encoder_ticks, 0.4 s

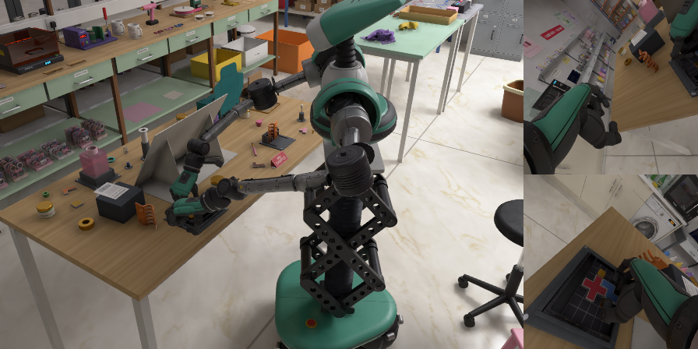R joints 72 -3 -94 49 85 -38 -11, 530 167 17, -4 1 -100, 48 88 -1, 24, tips 16 19 106, 17 74 108, 6 44 71, -10 40 61, -22 40 55. L joints 60 92 -78 112 40 -22 38, 496 418 132, 31 13 -94, -93 24 -28, 18, tips 17 -24 106, 17 -70 108, 6 -44 74, -10 -40 66, -21 -39 60. Torso joints 312. Base. Camera 186 1487 1004, 6 -84 -53, -100 -7 0
2872,2010,977,2605,3010,1611,1922,24,16,19,106,17,74,108,6,44,71,-10,40,61,-22,40,55,2725,3098,1159,3320,2504,1802,2475,18,17,-24,106,17,-70,108,6,-44,74,-10,-40,66,-21,-39,60,312,0,0,2048

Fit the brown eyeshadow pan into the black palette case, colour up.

2884,2018,979,2626,3005,1601,1938,24,16,19,106,17,74,108,6,43,74,-10,40,65,-21,39,59,2725,3098,1159,3320,2504,1802,2475,18,17,-24,106,16,-70,108,6,-44,74,-10,-40,66,-20,-39,60,312,0,0,2048
